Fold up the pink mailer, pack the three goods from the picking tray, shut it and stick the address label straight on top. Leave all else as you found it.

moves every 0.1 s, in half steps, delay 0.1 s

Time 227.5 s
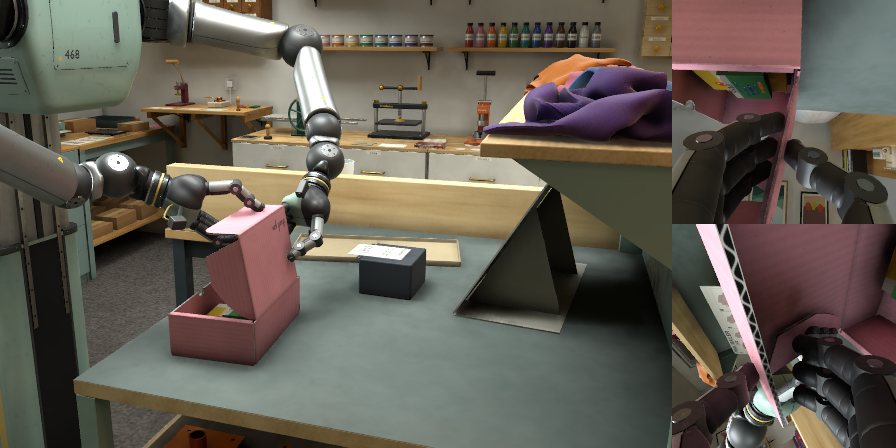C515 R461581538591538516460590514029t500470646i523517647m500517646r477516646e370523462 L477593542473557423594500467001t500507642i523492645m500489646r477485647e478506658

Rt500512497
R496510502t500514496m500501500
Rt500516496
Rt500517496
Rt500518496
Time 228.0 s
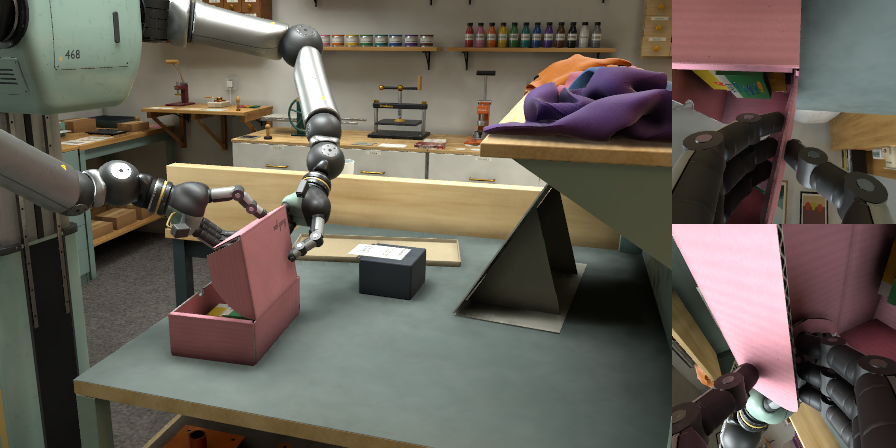C515 R461582538591538516460590514029t500472645i523518647m500518646r477518647e370523462 L478593542473557423594500467001t500507642i523492645m500489646r477486647e478506658

Rt500517496
Rt500515496
hold
Rt500508498
Rt500505499
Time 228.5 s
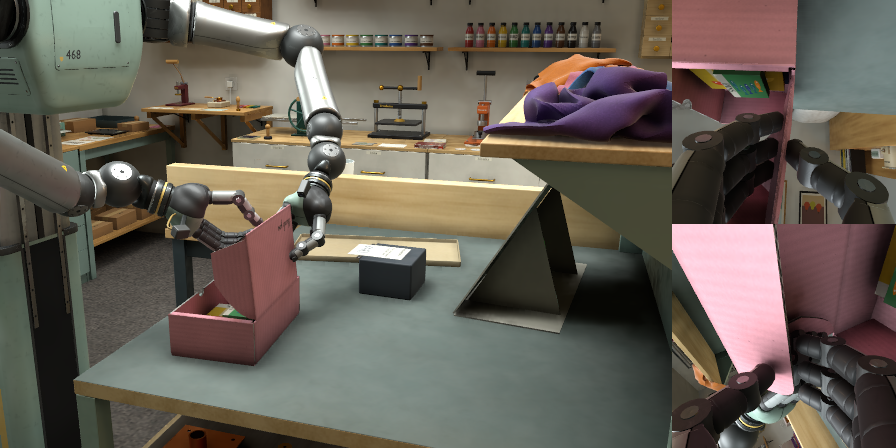C515 R461583539591539516459590514015t500485643i523518647m500518646r477518647e370524462 L478593542473557422594500467001t500508643i523492645m500489646r477487647e478506658

Rt500502500
Rt500501500
Rt500499501 Lt500486493m500510496r500513494
R483490496504494512500t500494501i500504500m500504500r500504500 L496498499500498500500t500494498i500504499m500504499r500506498
R464474490508484530500t500489501i500507500m500507500r500507500 L496498499500494500500t500500499i500499500m500499500r500499500
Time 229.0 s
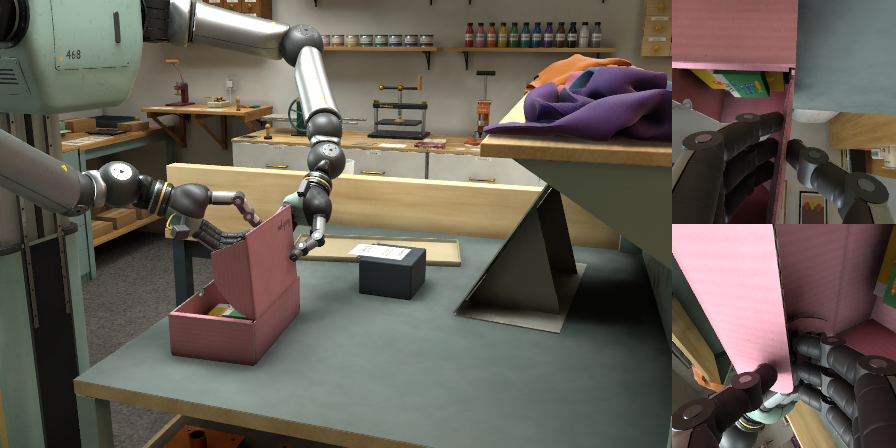C515 R461583539590540517458590514016t500485644i523518647m500518646r477518647e369521461 L478593542473557422594500467002t500508643i523492645m500489646r477488647e478506659

R462462484511484541500t500484501i500510500m500509500r500509500 L496498499500494500500t500500499
R475460483511492544500t500485500r500507500e492380470 L497498501500494500500t500500499m500499500r500499500
R488460482510498546500t500487500 Lt500500499i500499500m500499500r500499500
R498456482510500548500t500491500m500502500 L501498503500496500500t500501500i500498500m500498500r500498500
R509444477514500558500t500497500 L501498503500494500500t500506501i500493500m500494500r500495500
